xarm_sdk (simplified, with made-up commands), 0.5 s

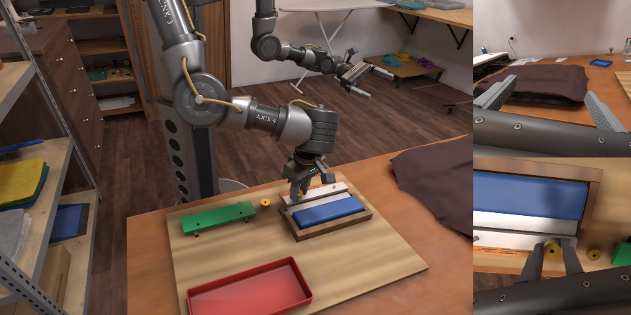R 453 -191 819, -1 0 -100, -35 -94 0, 29. L 529 295 968, 93 -36 -7, -36 -86 -37, 110. Base. Camera 580 -706 1364, -42 65 -64, 84 54 0
right.set_servo_cartesian([452.8, -191.0, 819.3, 179.9, 0.4, -20.8])
right.set_gripper_position(223)
left.set_servo_cartesian([529.0, 295.4, 968.2, -100.8, -68.1, -101.4])
left.set_gripper_position(850)
base.move(0.0, 0.0, 0.0)

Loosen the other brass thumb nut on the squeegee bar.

right.set_servo_cartesian([452.3, -190.9, 819.8, 179.9, 0.2, -17.4])
right.set_gripper_position(105)
left.set_servo_cartesian([529.2, 295.5, 968.2, -100.8, -68.1, -101.4])
